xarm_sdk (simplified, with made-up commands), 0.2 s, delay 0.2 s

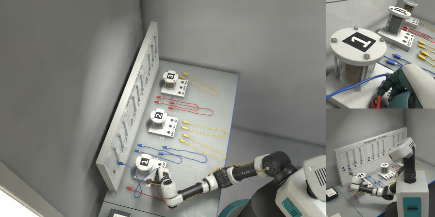R 459 -531 59, 27 -25 -93, -63 -78 3, 15, tips 15 26 125, 15 68 125, 7 44 73, -10 41 63, -21 39 58. Base. Camera 721 25 1762, -26 -46 -85, -86 51 -1
arm.set_servo_cartesian([459.2, -531.3, 59.2, 178.3, -21.6, -38.4])
arm.set_gripper_position(135)
arm.move_thumb(15.0, 25.7, 124.6)
arm.move_index(15.0, 68.2, 125.3)
arm.move_middle(6.7, 43.6, 72.9)
arm.move_ring(-10.2, 40.6, 62.7)
arm.move_little(-21.4, 39.3, 57.9)
base.move(0.0, 0.0, 0.0)

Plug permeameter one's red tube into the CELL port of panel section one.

arm.set_servo_cartesian([452.4, -525.3, 100.8, 178.3, -21.7, -38.4])
arm.set_gripper_position(138)
arm.move_thumb(14.6, 25.3, 124.5)
arm.move_index(15.0, 67.2, 125.3)
arm.move_middle(6.7, 43.6, 73.9)
arm.move_ring(-10.1, 40.2, 65.8)
arm.move_little(-21.4, 39.3, 60.0)
base.move(-0.1, 0.0, 0.0)
